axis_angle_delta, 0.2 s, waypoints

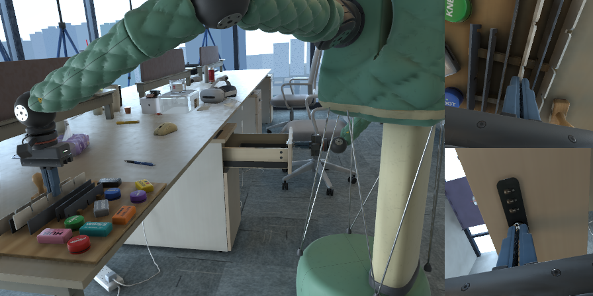R 451 -250 605, 87 49 0, 0 0 -100, 4. L 441 996 808, 0 0 -100, 87 49 0, 2. Base. Camera -412 1295 1140, 64 -71 -29, -75 -66 -5

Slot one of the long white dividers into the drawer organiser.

right position: -0.1 -0.1 0.0; rotation: 0.94 -0.28 0.18 0.1; gripper: 0.0
left position: 0.1 -2.9 4.3; rotation: 0.20 0.08 0.98 3.1; gripper: 0.0
base: 0.0 0.0 0.0
